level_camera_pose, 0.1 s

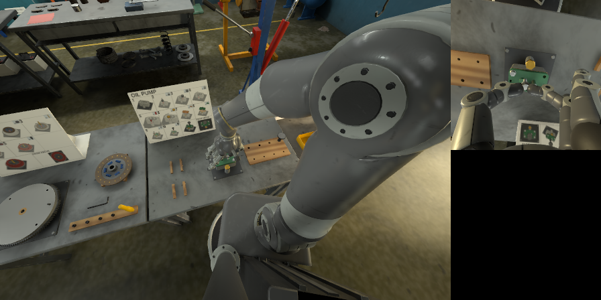R 12 655 344, 1 100 0, -94 1 -35, 5, tips 0 -16 158, 30 102 174, 0 12 160, -30 94 176. Base. Head 8 60. Camera 791, 0 87 50, 100 0 0
R503664336501600500406501465005t500500500i500500500m500500500r500500500 B500500500 E500500

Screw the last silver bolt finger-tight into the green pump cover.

R494666334500600500407500464000t500505497i500506496m500492496
